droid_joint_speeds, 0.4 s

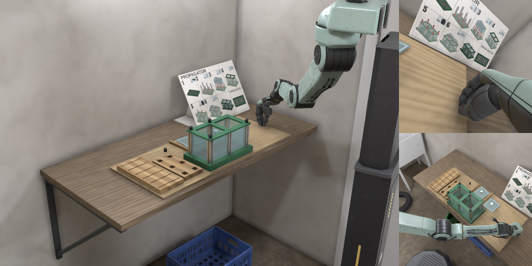R joints 55 44 40 16 -50 -27, 562 -584 898, 0 0 -100, 82 -57 0, 7, tips 20 44 149, 30 70 150, 9 70 150, -13 49 73. Torso joints 750. Base. Camera -345 1640 1913, 46 -79 -41, -86 -50 0

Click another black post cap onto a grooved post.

[-0.04, -0.21, 0.74, -0.12, -0.50, 0.21, 1.00, 0.000, 0.000, 0.000, 0.000, 0.000, 0.000, 0.000, 0.000, 0.000, 0.000, 0.005, -0.010, 0.000, 0.000, 0.000, 0.000]
